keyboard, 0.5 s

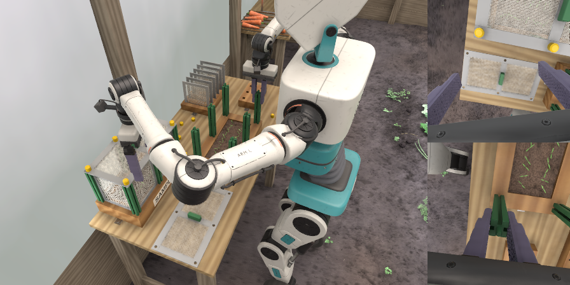R 155 840 1107, 1 100 0, -92 1 40, 24. L -240 718 666, 0 100 0, 7 0 100, 128. Base. Camera 1025, -3 70 71, 100 4 0

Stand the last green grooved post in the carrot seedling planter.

R> z10
